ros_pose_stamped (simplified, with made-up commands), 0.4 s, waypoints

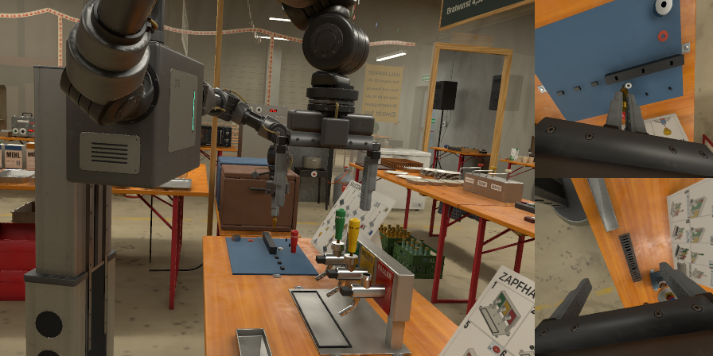R 437 -360 1170, 0 0 -100, 99 17 0, 110. L 310 633 921, 0 1 -100, 26 97 1, 7. Base. Camera 409 -988 1287, -8 99 -15, 99 9 7
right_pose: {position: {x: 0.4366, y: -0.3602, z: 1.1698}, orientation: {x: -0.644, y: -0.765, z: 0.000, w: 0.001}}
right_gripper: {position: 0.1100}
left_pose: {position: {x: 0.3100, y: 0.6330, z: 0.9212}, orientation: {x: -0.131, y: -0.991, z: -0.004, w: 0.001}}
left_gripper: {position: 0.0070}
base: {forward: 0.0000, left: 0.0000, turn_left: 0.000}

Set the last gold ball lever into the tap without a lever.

right_pose: {position: {x: 0.4367, y: -0.3605, z: 1.1696}, orientation: {x: -0.644, y: -0.765, z: -0.001, w: 0.001}}
left_pose: {position: {x: 0.3509, y: 0.4805, z: 0.9496}, orientation: {x: -0.131, y: -0.991, z: 0.000, w: 0.002}}
left_gripper: {position: 0.0043}
base: {forward: 0.0000, left: 0.0001, turn_left: 0.000}
